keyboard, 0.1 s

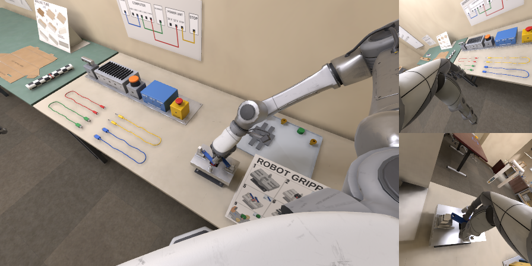R 93 615 320, 3 100 7, -85 6 -53, 0, tips 18 40 122, 20 64 123, 7 48 68, -12 47 60. L -506 355 205, 0 100 0, 30 0 -95, 104, tips 9 10 133, 25 -112 135, 6 -113 135, -11 -113 131. Base. Camera 728, 0 81 59, 100 0 0

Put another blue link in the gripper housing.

R> f2 thumb 1 0 0
